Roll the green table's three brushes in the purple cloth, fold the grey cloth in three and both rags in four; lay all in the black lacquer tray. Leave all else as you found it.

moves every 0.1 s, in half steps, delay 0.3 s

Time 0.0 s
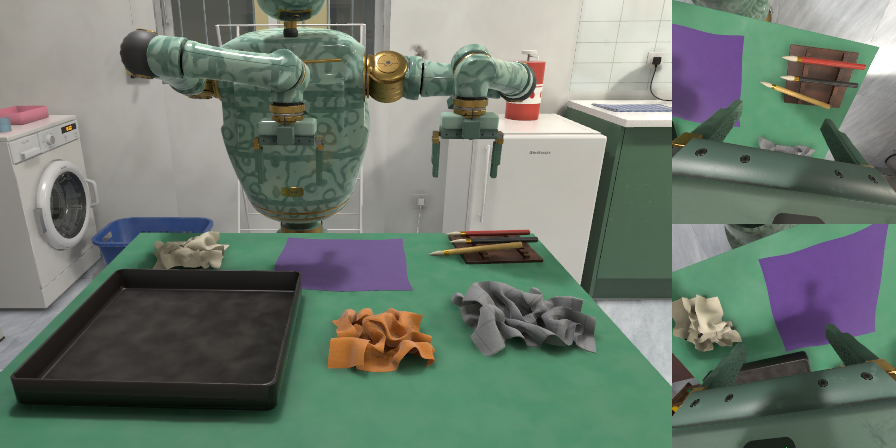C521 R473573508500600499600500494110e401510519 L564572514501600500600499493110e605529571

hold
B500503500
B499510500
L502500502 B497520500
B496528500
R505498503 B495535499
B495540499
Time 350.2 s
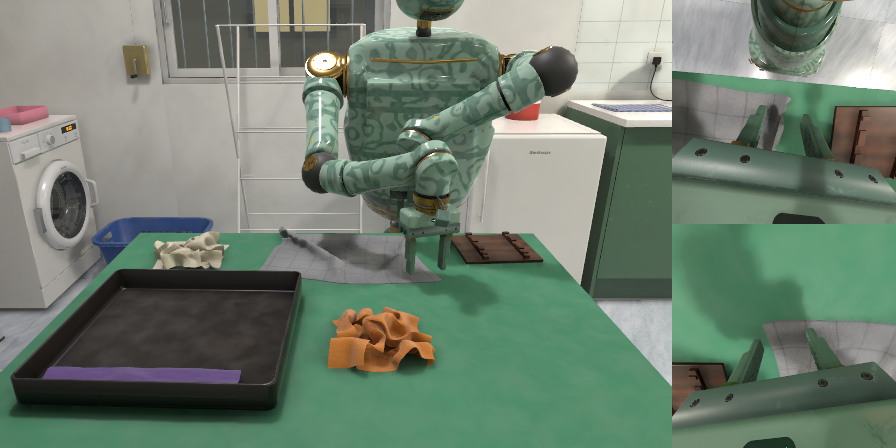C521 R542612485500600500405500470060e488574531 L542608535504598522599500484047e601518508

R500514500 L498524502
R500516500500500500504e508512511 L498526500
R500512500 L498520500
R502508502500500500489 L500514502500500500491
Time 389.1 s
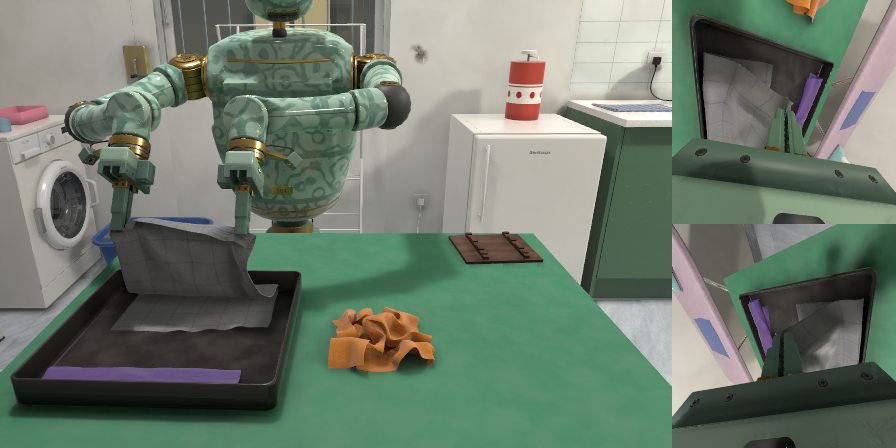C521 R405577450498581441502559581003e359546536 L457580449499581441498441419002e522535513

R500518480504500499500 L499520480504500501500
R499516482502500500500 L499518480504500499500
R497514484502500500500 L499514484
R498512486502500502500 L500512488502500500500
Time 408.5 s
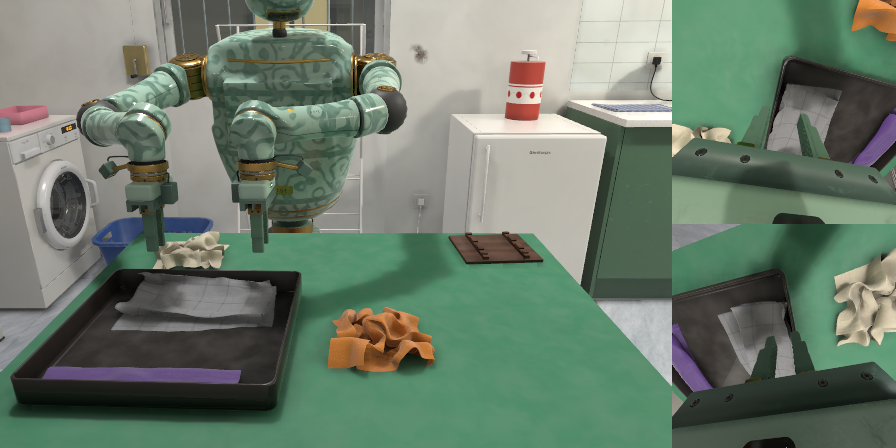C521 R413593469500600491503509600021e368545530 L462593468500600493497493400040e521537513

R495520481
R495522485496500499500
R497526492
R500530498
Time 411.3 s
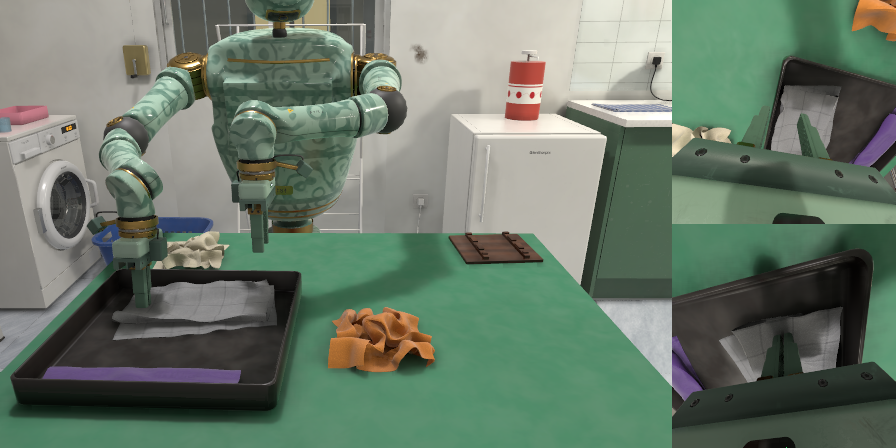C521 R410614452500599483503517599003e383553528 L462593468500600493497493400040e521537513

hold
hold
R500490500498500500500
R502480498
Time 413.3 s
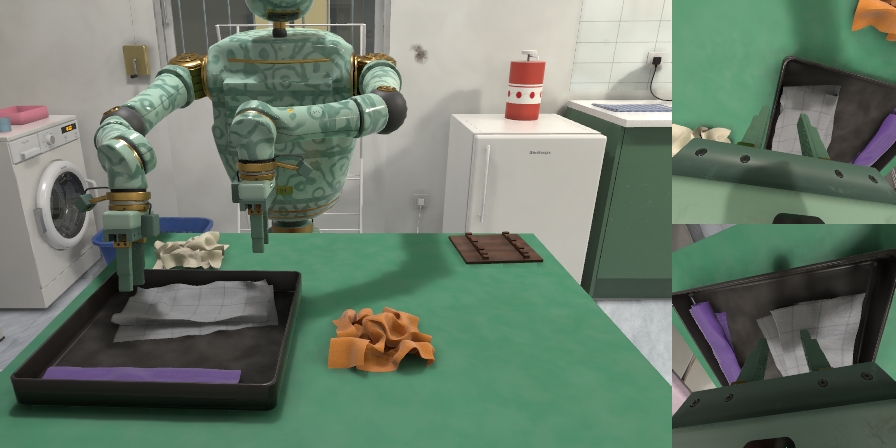C521 R410600443501596471497529596045e382548526 L462593468500600493497493400040e521537513

R498498500
R496498501 B500501500
R492498501 B500504500
R490498502 B500506500
R488498502 B500507500
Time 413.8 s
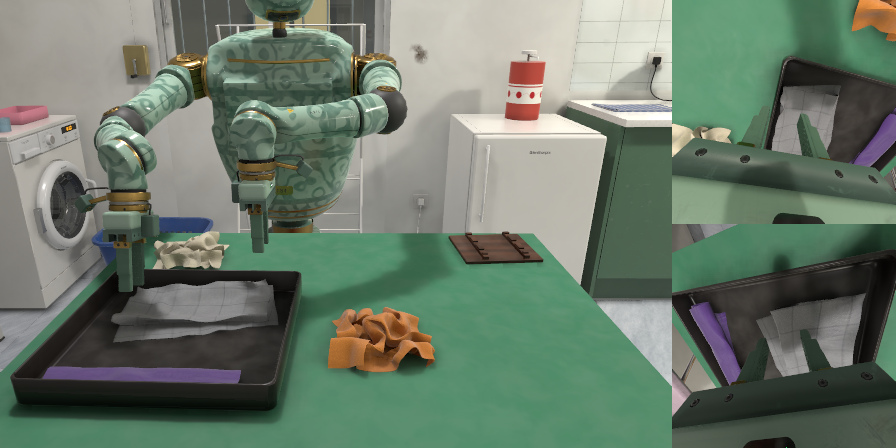C521 R410600443501596471497529596045e382548526 L462593468500600493497493400040e521537513

R482500503 B500509500
R478500504 B500510500
R478498504 B500512500
R476498502 B500513500
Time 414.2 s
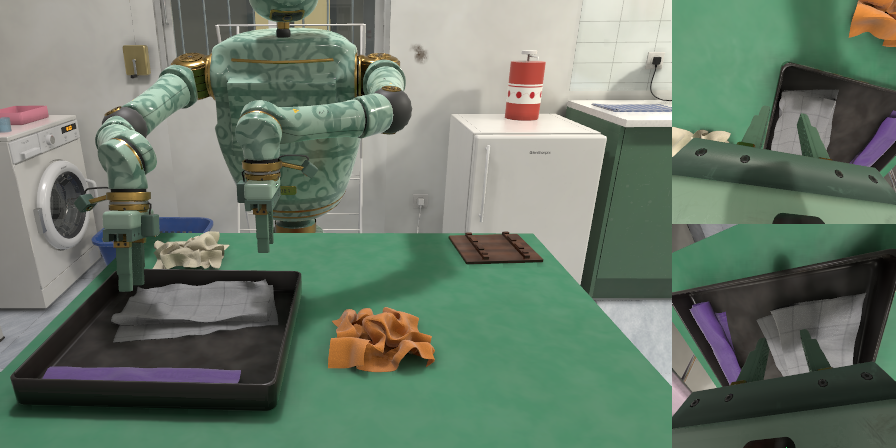C521 R410600443501596471497529596045e383548527 L465593468500600493497493400040e523537513

R474500503 B500514500
R468500504 B500515500
R470498503 B500516500
R470498503 B500516500
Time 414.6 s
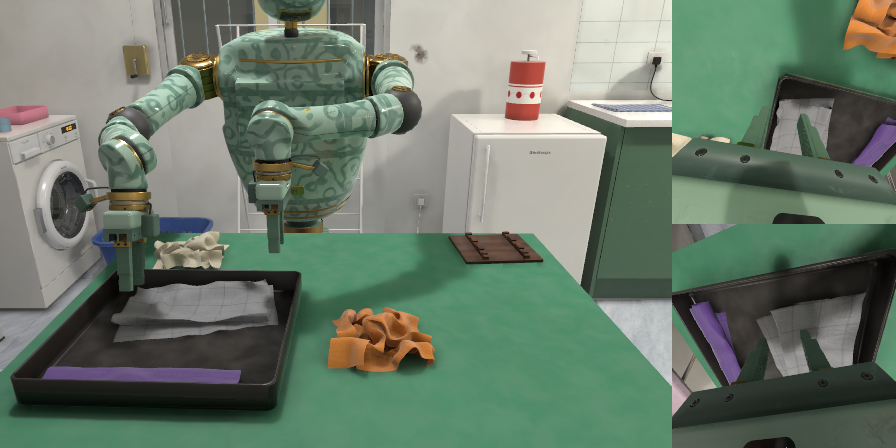C521 R410600443501596471497529596045e384548527 L470593468500600493497493400040e528537513

R468500504 B500516500
R468500504e479494506 B500516500
R468498504e481492505 B500516500
R474496503 B500515500
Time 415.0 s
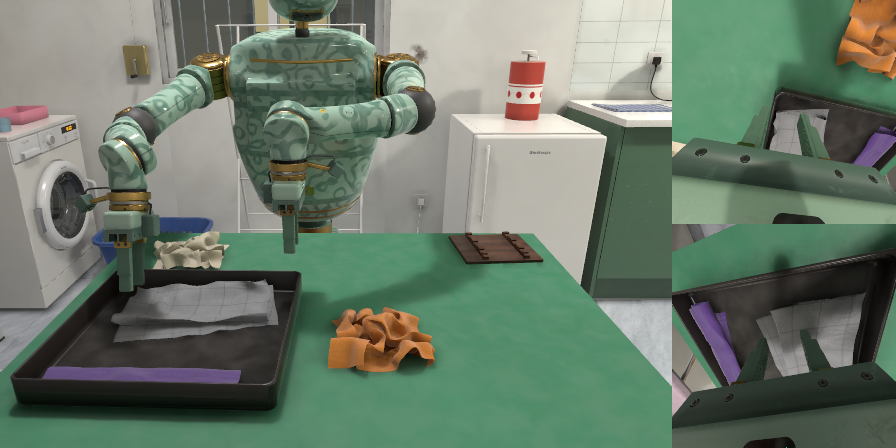C521 R410600443501596471497529596045e387549528 L477593467500600493497493400040e535537512

R474498503500500498500 B500514500
R474500503 B500513500
R476500502 B500512500
R478500504 B500510500
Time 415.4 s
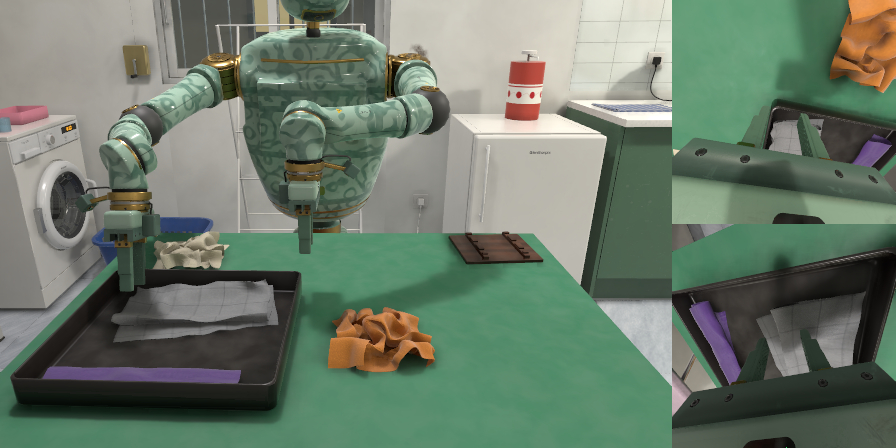C521 R410600443501596471497529596045e390548529 L484593467500600493497493400040e542537512

R482498503 B500509500
R486498502 B500508500
R490498502 B500506500
R494498501 B500504500
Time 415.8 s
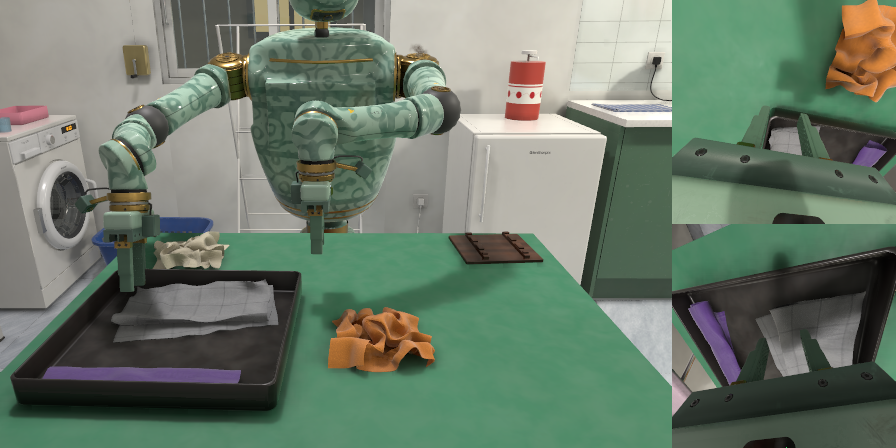C521 R410600443501596471497529596045e393548530 L489593467500600493497493400040e547537512

R494498501
R494498503
R495500507 B502500500
R500500510 B505500500
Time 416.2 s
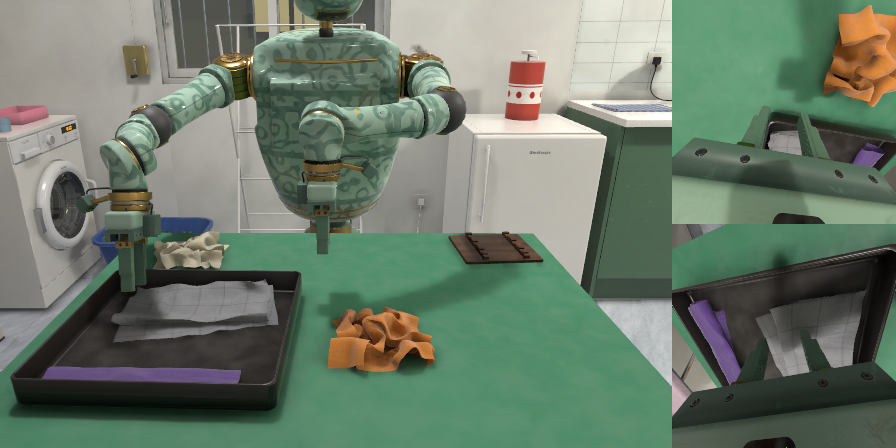C521 R411600443501596471497529596045e395548530 L491593466500600493497493400040e550537511

R502500512 B507500500
R503500516 B508500500
R502498522 B510500500
R503498526 B512500500
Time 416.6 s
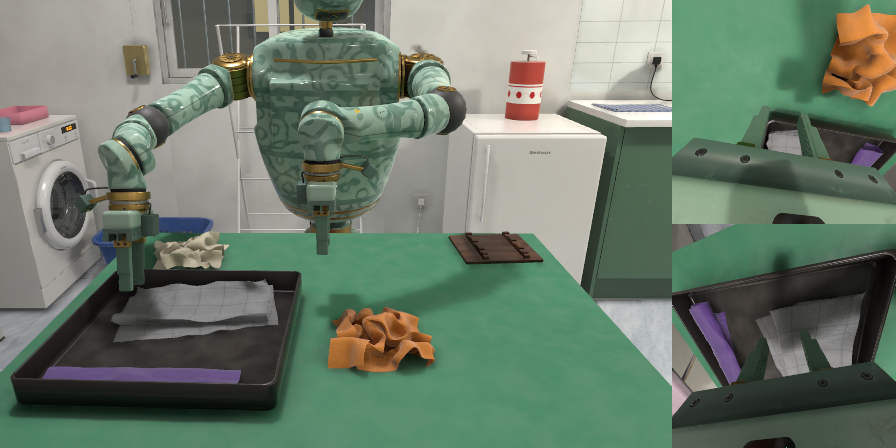C521 R410600443501596470497530595045e393548530 L491593465500600493497493400040e550537510

R501500526 B513500500
R503500526 B513500500
R501498530 B515500500
R502500532 B516500500
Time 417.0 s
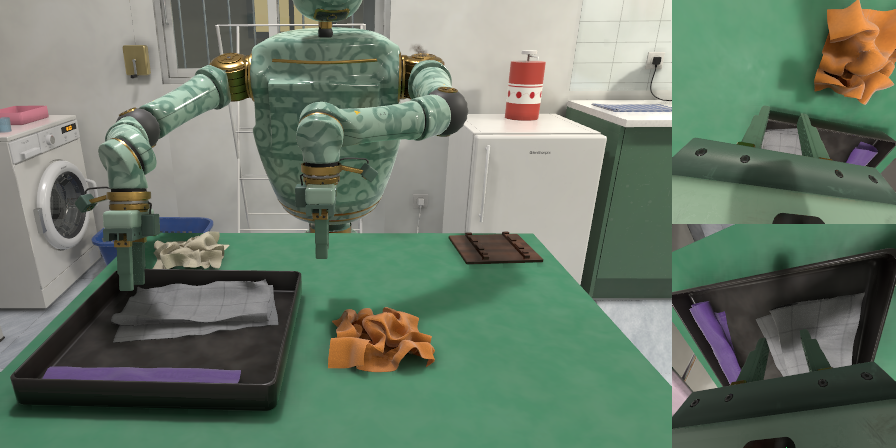C521 R410600443501595470497530595045e388549529 L491593460500600493497493400040e550537506

R503500530 B516500500
R503500530 B515500500
R501498530 B515500500
R501498530 B515500500
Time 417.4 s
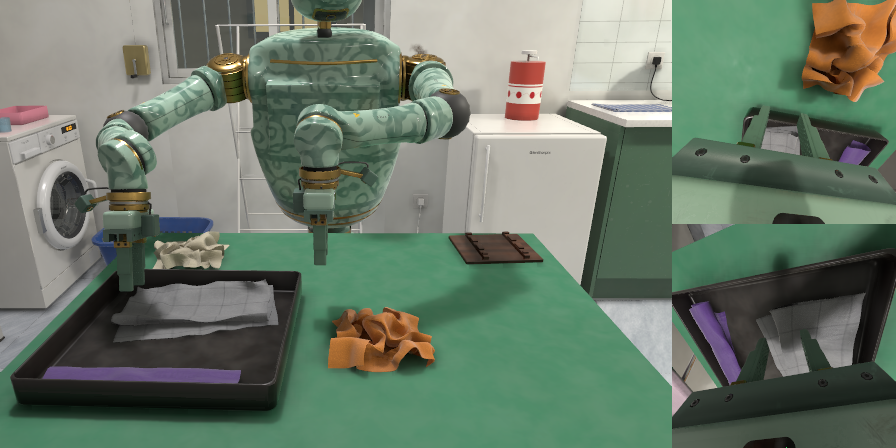C521 R410600443501595470497530595045e383550527 L490593454500600493497493400040e549537500

R501500526 B513500500
R502500524 B512500500
R502496524 B511500500
R501498518 B509500500
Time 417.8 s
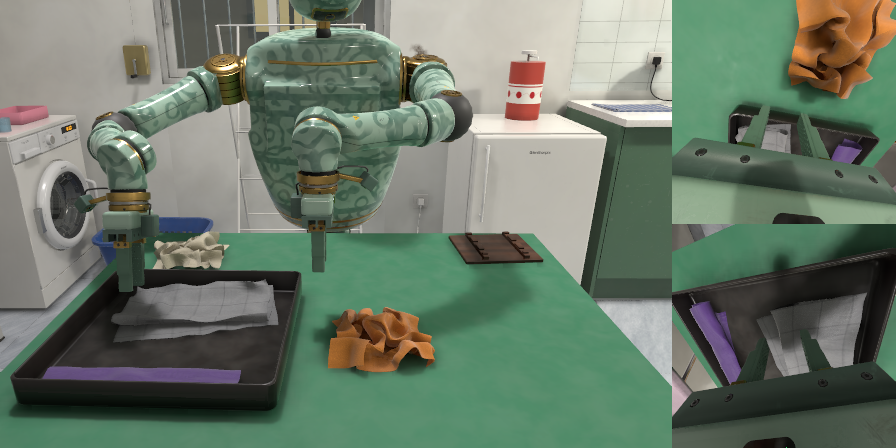C521 R410600443501595470497530595045e378551525 L490593447500600493497493400040e549537493

R502500514 B507500500
R502500512 B505500500
B503500500
hold
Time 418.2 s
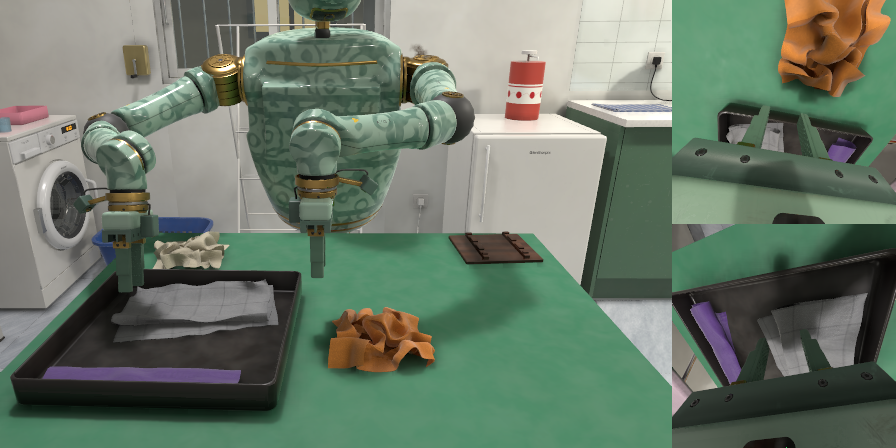C521 R410600443501595470497530595045e374550523 L490593443500600493497493400040e549537488

hold
R500498502
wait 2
R498504498506498501500
R497510494512498500500
R496516490516496501500
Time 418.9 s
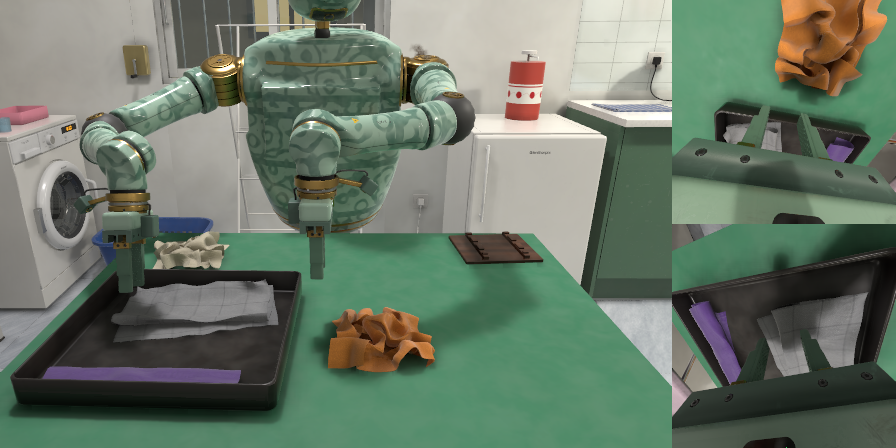C521 R410600443501596470497530595045e374551522 L490593442500600493497493400040e549537487

R496518489519496503500
R496518489519496503500
R496518490516496501500
R497518492512496500500
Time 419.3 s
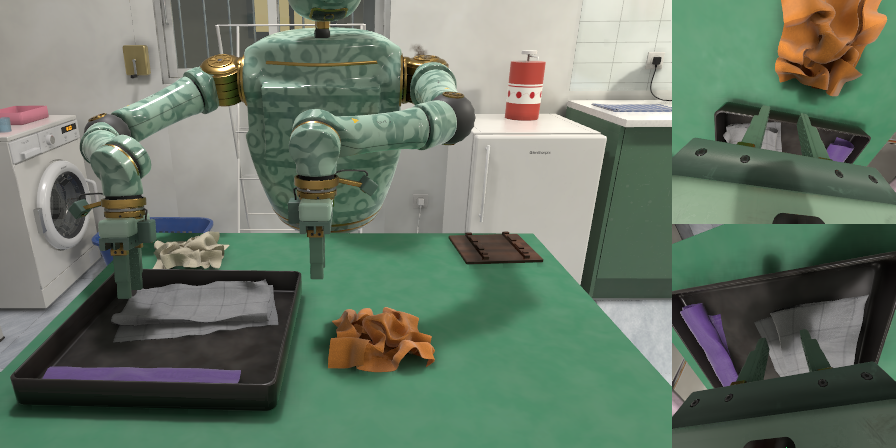C521 R409602441501598478495522598045e377551519 L490593442500600493497493400040e549537487

R497516494508498501500
R498516498
R498514500
R500514500
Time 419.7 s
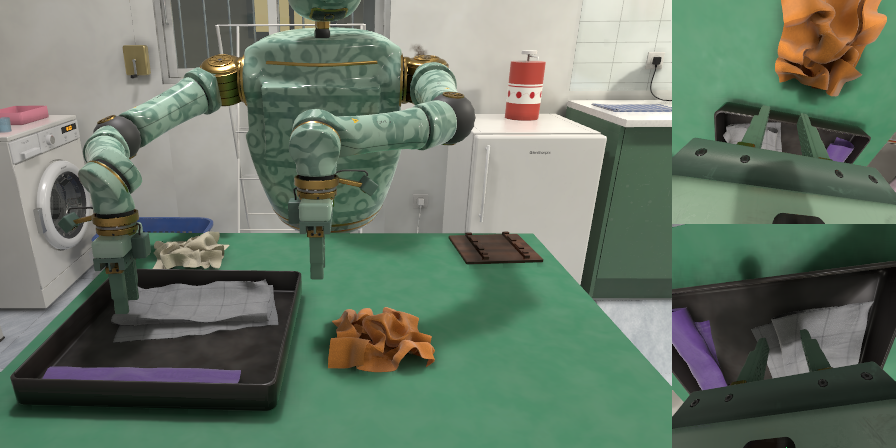C521 R408607439501600491492509599045e384551513 L490593442500600493497493400040e549537487

R500514500
R502514500
R500512500
R500508500
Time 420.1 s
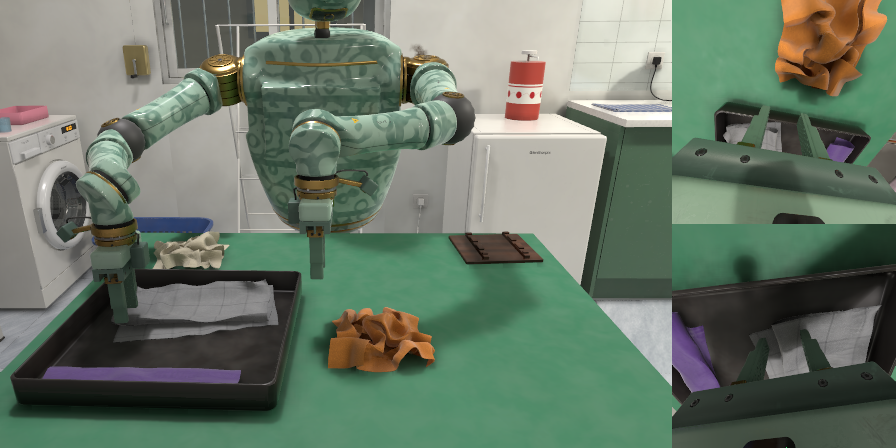C521 R408610438501600493492507599045e386552512 L489593442500600493497493400040e549537487

R500506502
hold
hold
R500500502500500500494
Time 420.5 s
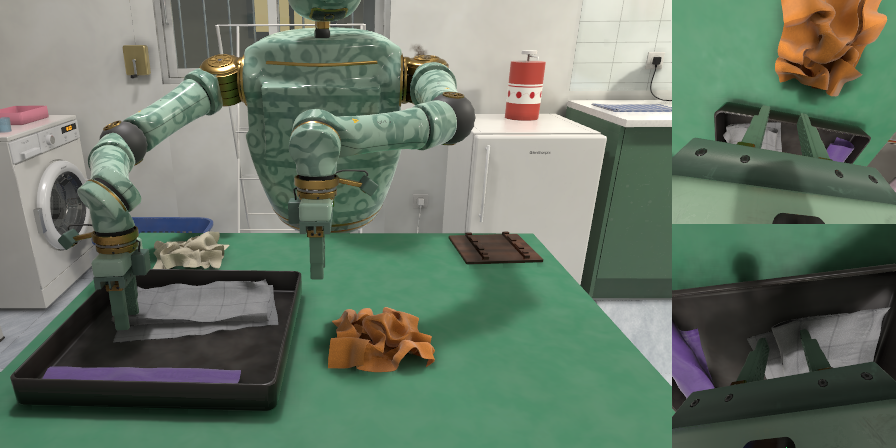C521 R408613438501600493492507599045e387553512 L490593442500600493497493400040e549537487

R499500504500500500489
R499500506
R499500506500500500496
R501500508
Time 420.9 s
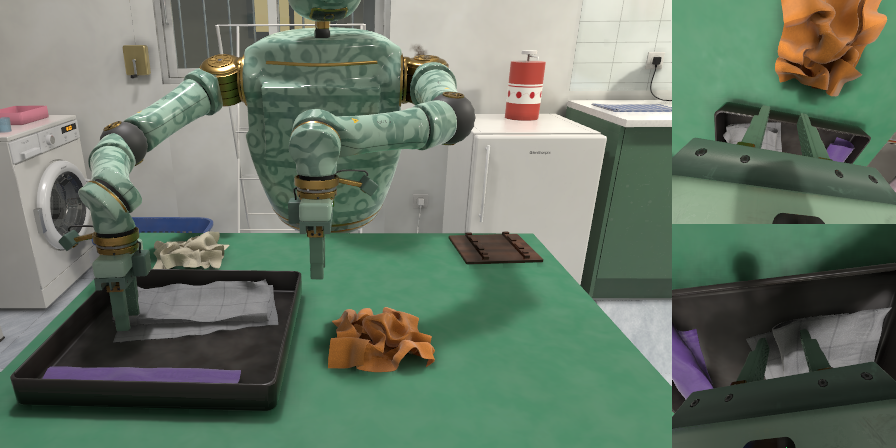C521 R408614438501600493492507599039e387553512 L490593442500600493497493400040e549537487

R501500508500500500495
R499502508
R499502506500500500495
R499500506
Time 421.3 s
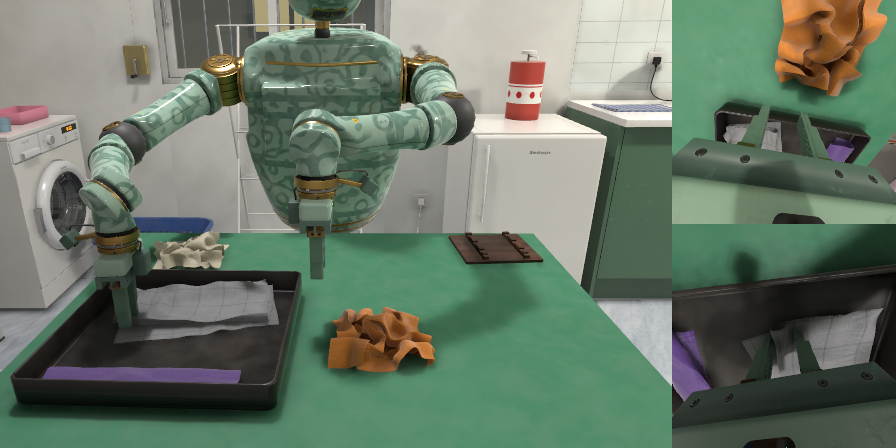C521 R408614440501600493492507599029e386554513 L490593442500600493497493400040e549537487

hold
hold
hold
R501500504500500500497
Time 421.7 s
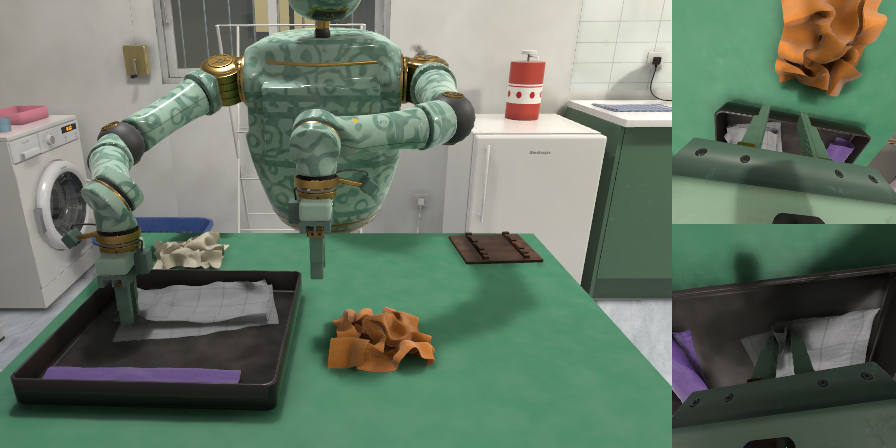C521 R408614441501600493492507599020e385554513 L490593442500600493497493400040e549537487

R499500504500500500493
R499500504
R501500504500500500496
R501500504
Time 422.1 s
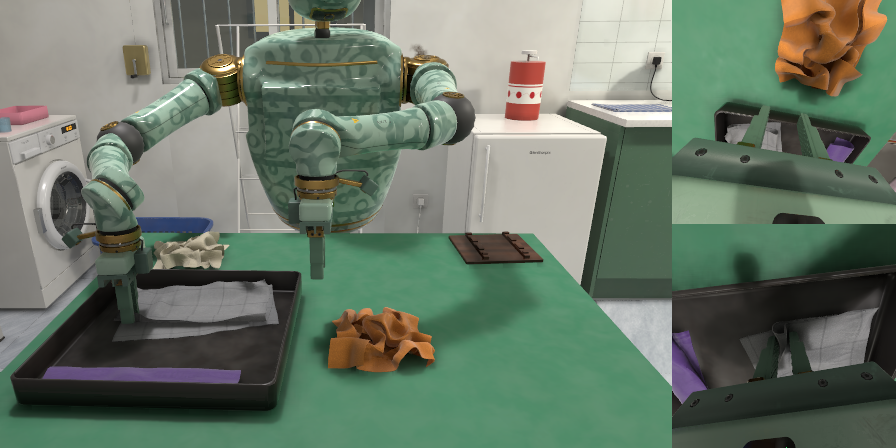C521 R408614441501600493492507599013e384554514 L490593442500600493497493400040e549537487

R499500504500500500497
R499500504
R499500504
hold
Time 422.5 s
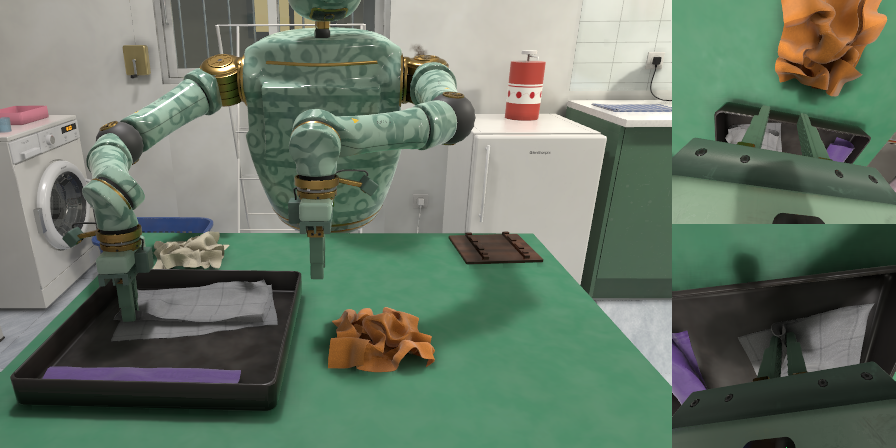C521 R408614442501600493492507599005e384554514 L490593442500600493497493400040e549537487

R501500504
hold
hold
hold
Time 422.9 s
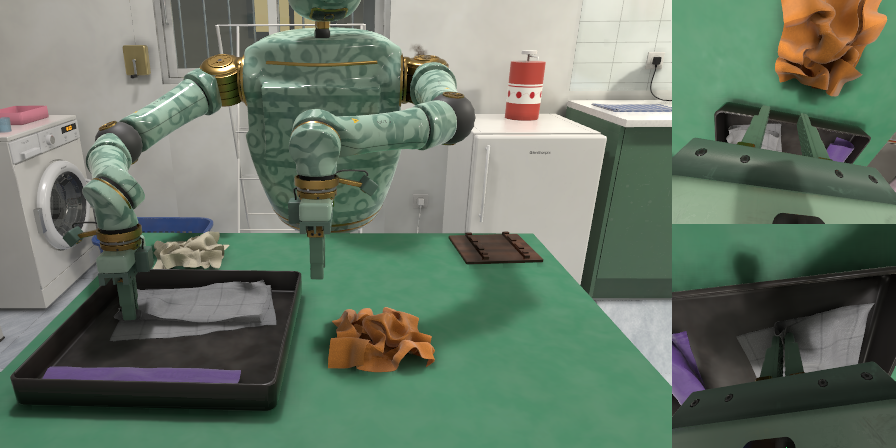C521 R408614442501600493492507599005e383554515 L490593442500600493497493400040e549537487

hold
hold
hold
hold
hold
hold
hold
R498500502
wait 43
R501498496498500500500
R500496490496500501500
R502494487496500499500
R502494486496500499500
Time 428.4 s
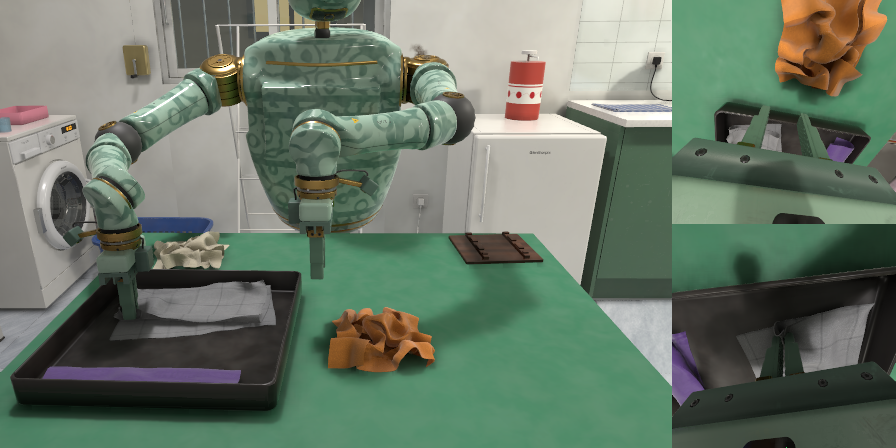C521 R408614443501600493492507599005e383554515 L490593442500600493497493400040e549537487

R502496486494500499500
R502498486494498499500
R502500486494498499495
R503498483492500499500
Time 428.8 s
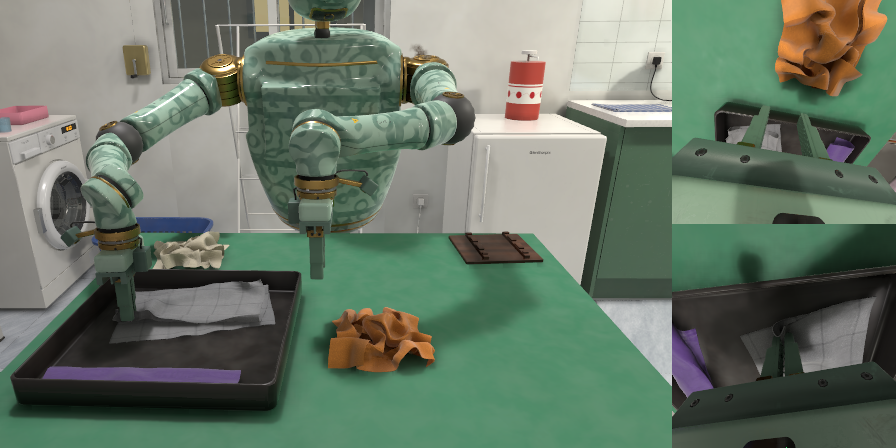C521 R408613440501599490492510599004e384554514 L489593442500600493497493400040e549537487

R503500483492500501500
R502500486494498499500
R500500488494498499500
R502500487494500499500
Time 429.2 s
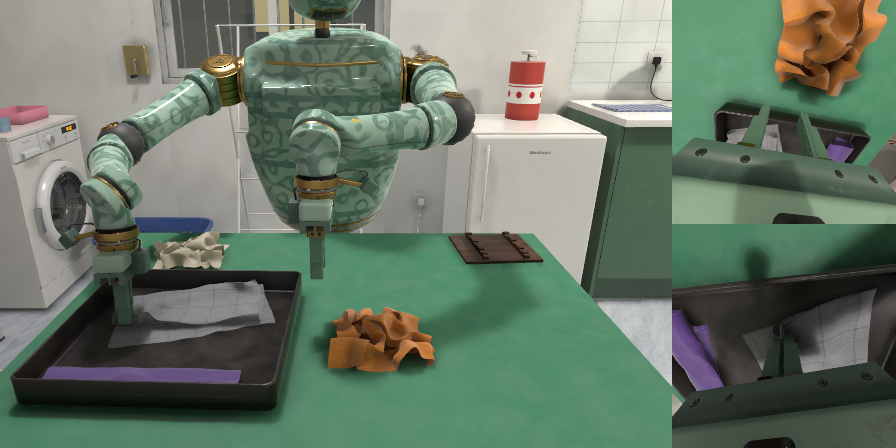C521 R408612436502599485491515598003e385554514 L490593442500600493497493400040e549537487

R502500489
R501500492496498501500
hold
R500500500
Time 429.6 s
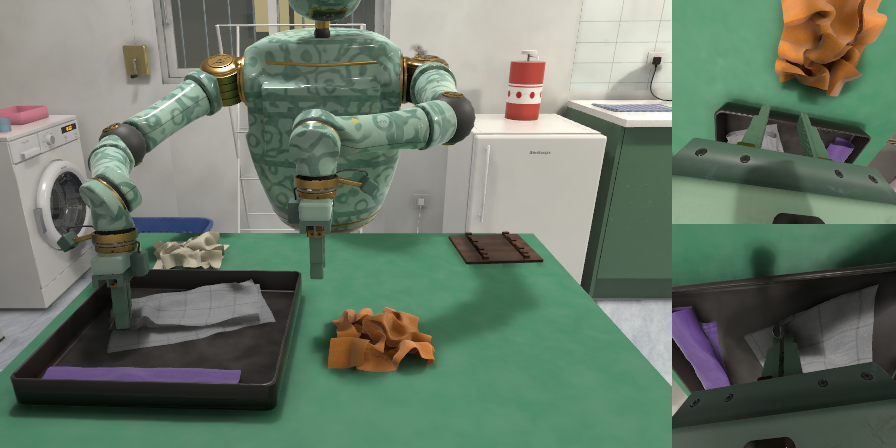C521 R408613433502598481491519598003e386554513 L490593442500600493497493400040e549537487

hold
hold
R501498496500498500510
R503498491502496500520
R502498489502494500500
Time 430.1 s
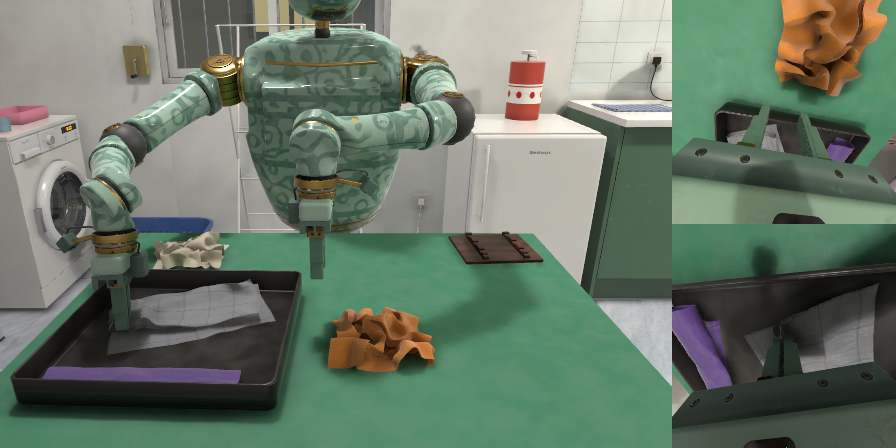C521 R408613432502598480490521597003e386555513 L490593442500600493497493400040e549537487

R502496489502492500512
R504494487502492500500
R504496487502492502511
R502496489502492502500
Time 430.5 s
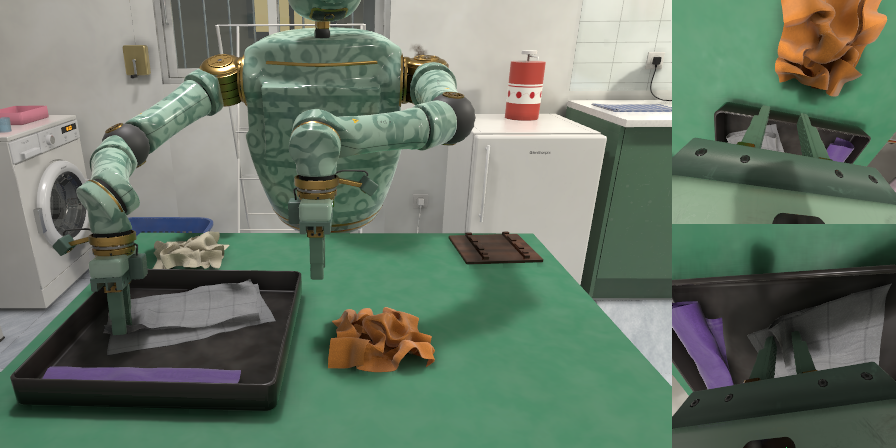C521 R409613430503598481486519597034e388554511 L490593442500600493497493400040e549537487

R501498492
R501498496500498500500
hold
hold
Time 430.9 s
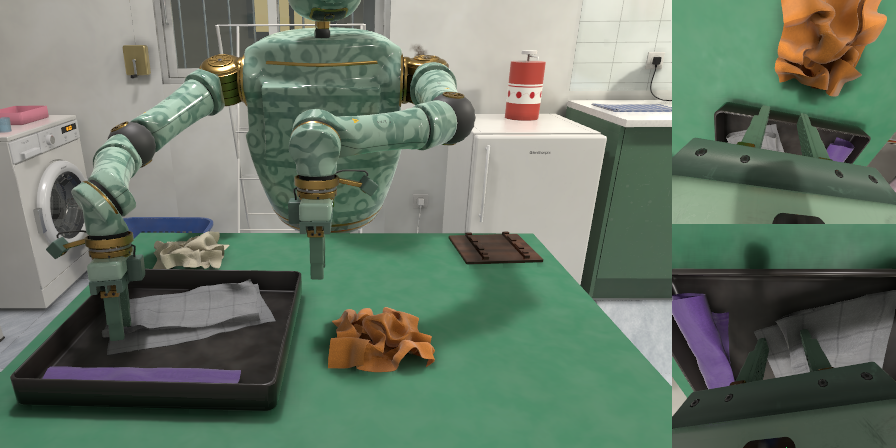C521 R409612428503599483480517597046e393553508 L490593442500600493497493400040e549537487

hold
R502500498
R503502493
R505500491
R505498491498498500497
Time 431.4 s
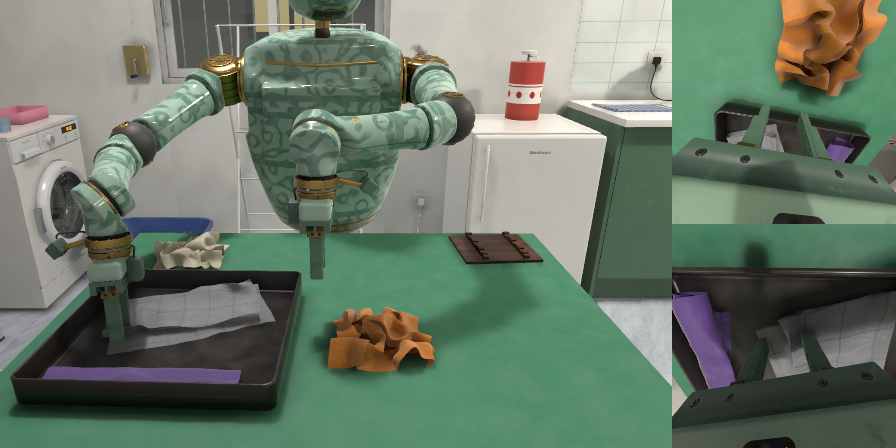C521 R409612427503599483480517596046e393553507 L490593442500600493497493400040e549537487

R502498489
R504498489
R506498491498498500500
R505500491
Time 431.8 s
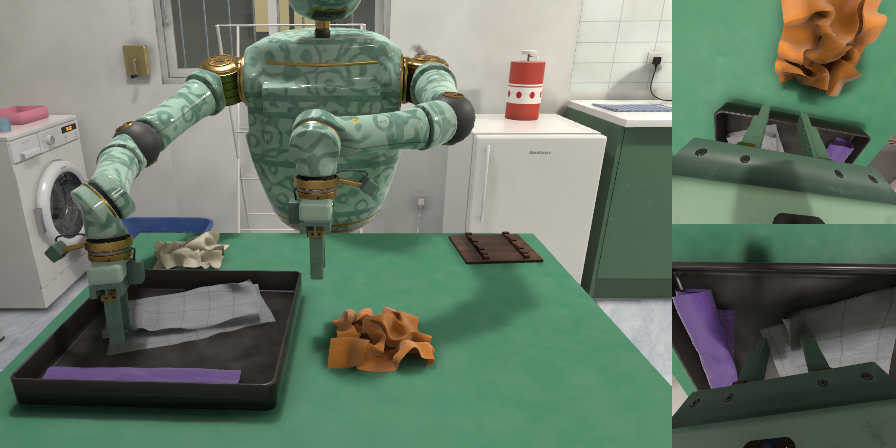C521 R410612425504598483479518596043e396552506 L490593442500600493497493400040e549537487

R505500491498498498500
R505498491498498498497
R503498493500498500500
R501498496500498500500
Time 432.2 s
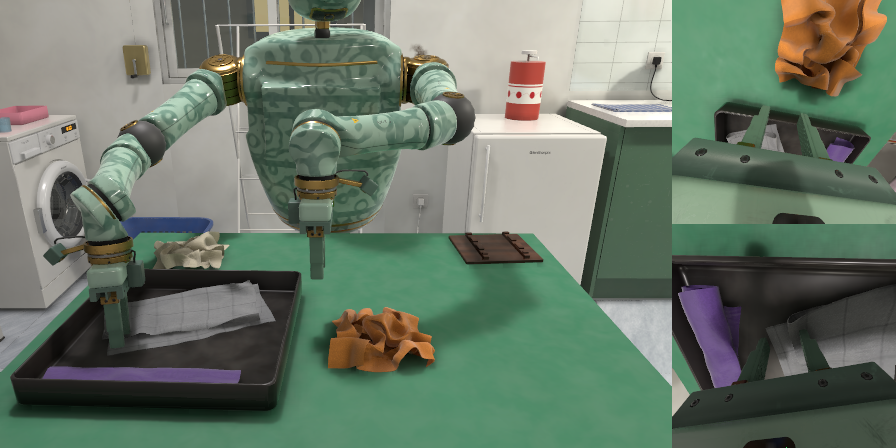C521 R411612423504598482478518596043e399552504 L490593442500600493497493400040e549537487

R502498498
hold
hold
hold
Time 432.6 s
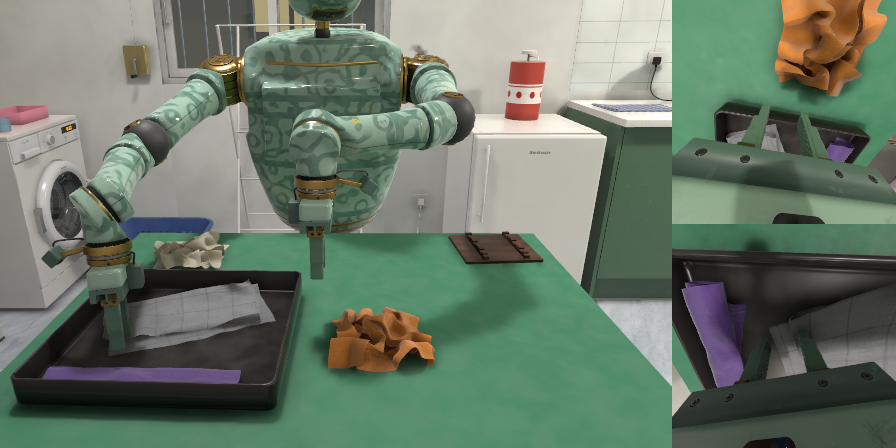C521 R412612421505598482477519595040e402551503 L490593442500600493497493400040e549537487

hold
R502498498498498500500
R503498493498498500497
R505498491498498498500
R505498493
R506492499498498500500
R507486503
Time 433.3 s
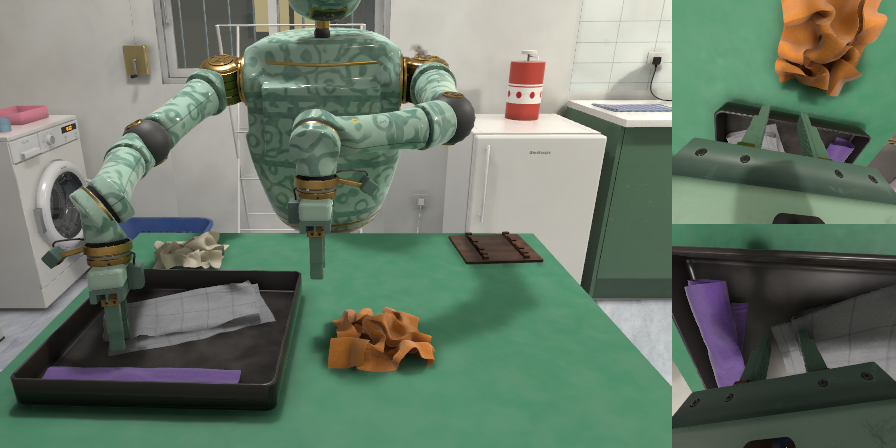C521 R412612420505598481476520595037e403551503 L489593442500600493497493400040e549537487

R505484507500498500500
R506486511500496500503
R505492515
R505498519502496500500
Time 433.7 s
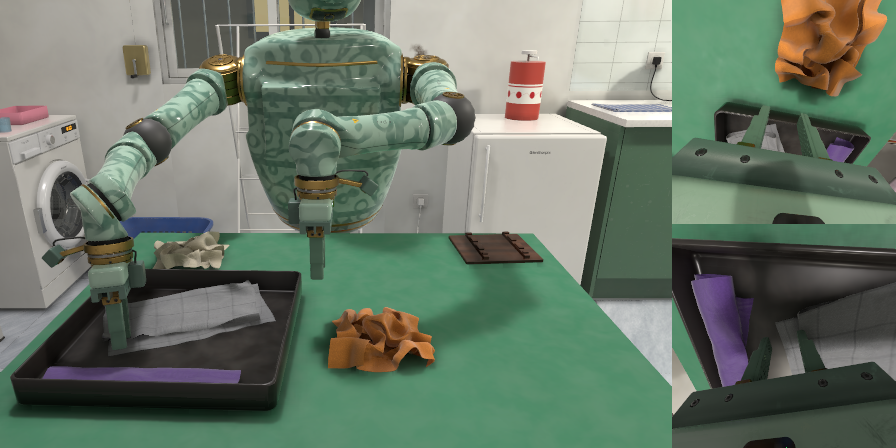C521 R413611419505598480475521594037e403550502 L490593442500600493497493400040e549537487

R506498521504496501500
R506498523504496501504
R505500519504498501500
R505502515
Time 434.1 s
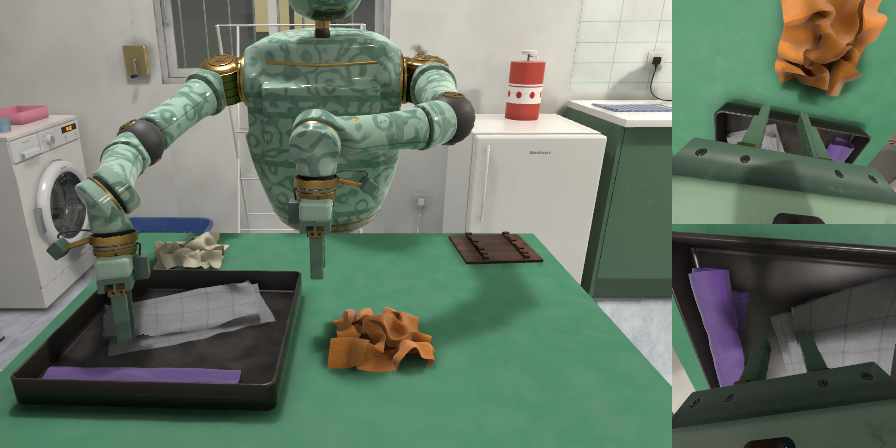C521 R414609422506598480472521594040e398551505 L489593442500600493497493400040e549537487

R503502508502498500500
R503506504
R502508502
R502510500
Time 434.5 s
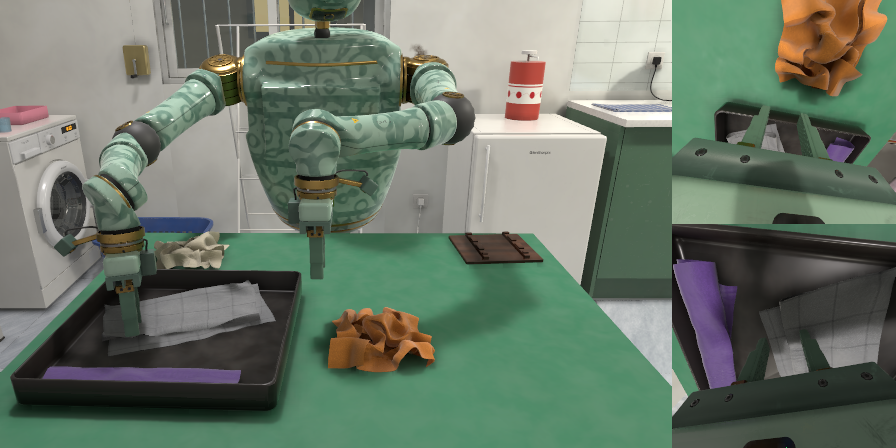C521 R416609426505598483470518594044e396552506 L490593442500600493497493400040e549537487

R502510500
R504508501
R504502499
R504500497500500500497
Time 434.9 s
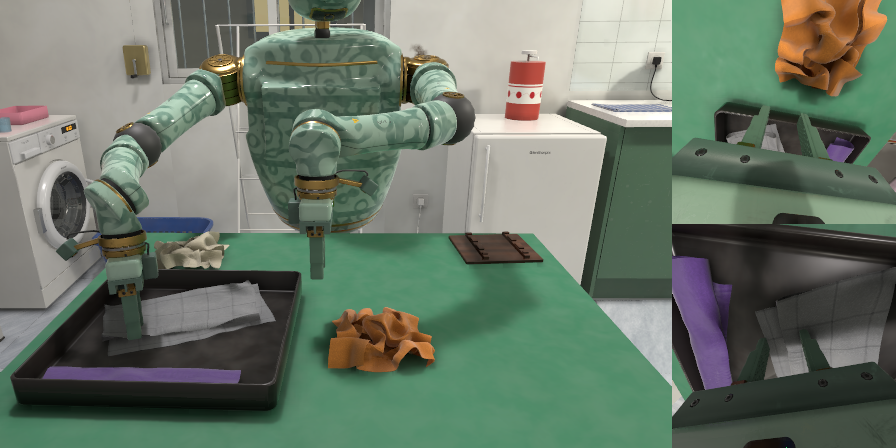C521 R416611427505599484470517594044e396553506 L490593442500600493497493400040e549537487

R503498493498500500500
R505498491
R506498489498500498500
R506498487
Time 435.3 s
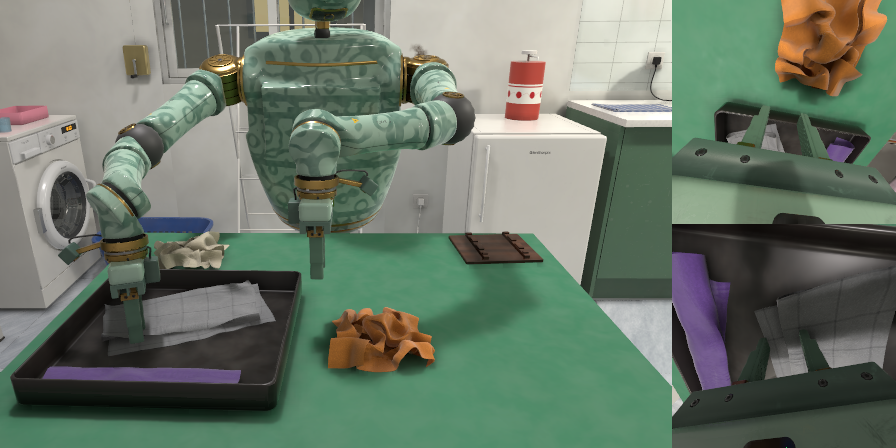C521 R417613426505599484470517594041e398554506 L490593442500600493497493400040e549537487

R504498487498500498500
R504498487496500501497
R504498487
R504498489498500500500
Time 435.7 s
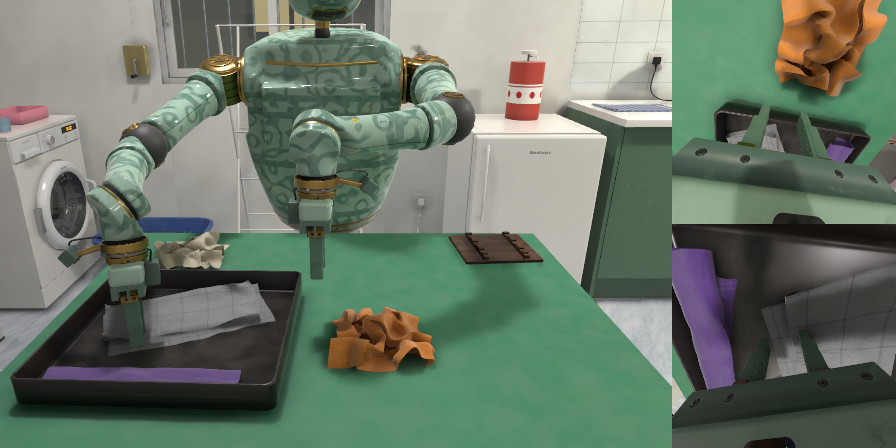C521 R418613424506598483470518593041e401553504 L490593442500600493497493400040e549537487

R503498491
R503498493
hold
hold
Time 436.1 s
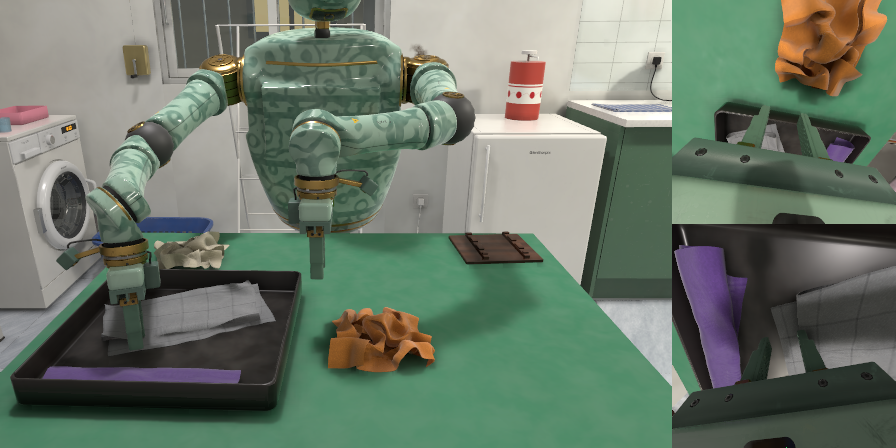C521 R418612421506598481470520593038e404552503 L490593442500600493497493400040e549537487

hold
R496492503
R495486505
R495484505
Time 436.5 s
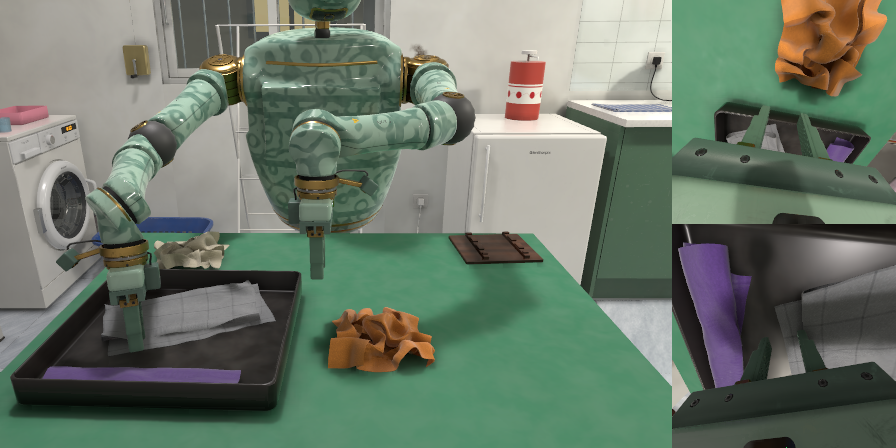C521 R419612420506598481470520593038e405551502 L490593442500600493497493400040e549537487

R491486508
R486490511
R478496514502500500503
R473500517
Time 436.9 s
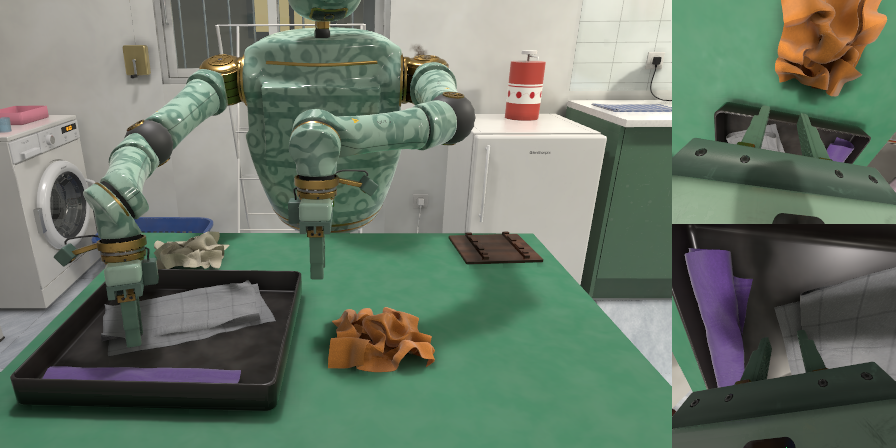C521 R418610420506598480470520593038e403551503 L490593442500600493497493400040e549537487

R471500517504502501504
R474500515
R480498512
R487502508502498500500
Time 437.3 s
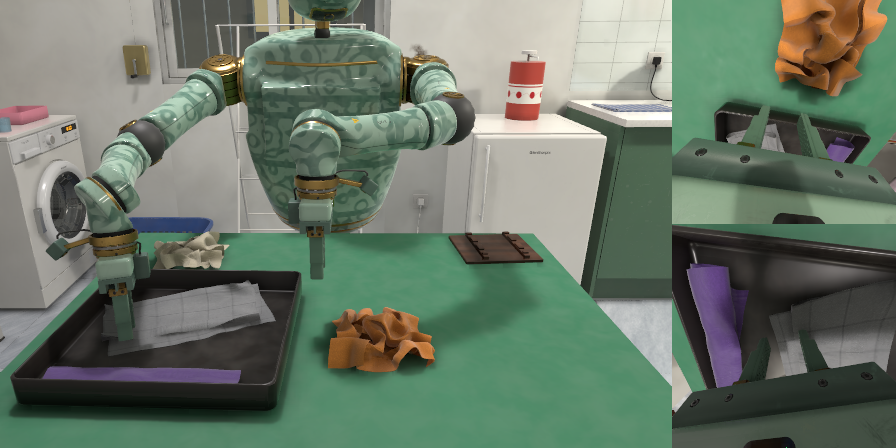C521 R413609423506598481470520593041e398552505 L490593442500600493497493400040e549537487

R492506503
R498510500
R498512500
R498510500
